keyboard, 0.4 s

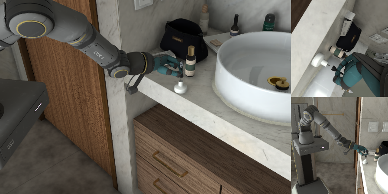R 100 542 884, 92 34 -19, 21 -5 98, 0, tips 15 31 90, 16 44 92, 6 37 55. Camera 1411, -2 58 81, 100 3 0

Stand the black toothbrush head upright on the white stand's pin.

> f1 s1
